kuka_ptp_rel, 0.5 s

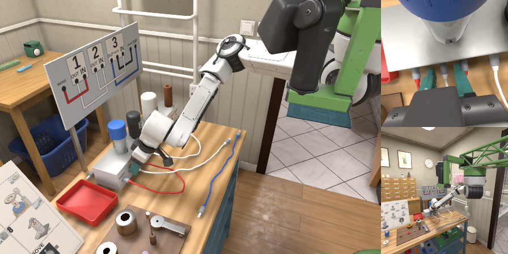R joints 36 85 -125 107 43 -57 94, 898 75 49, 43 0 -90, -1 -100 0, 38. Torso joints 455. Base. Camera 466 644 712, 30 -75 -58, -93 -37 0

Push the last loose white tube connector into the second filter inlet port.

PTP_REL {A1 7.72, A2 0.55, A3 1.31, A4 11.72, A5 -1.05, A6 -14.22, A7 18.08}
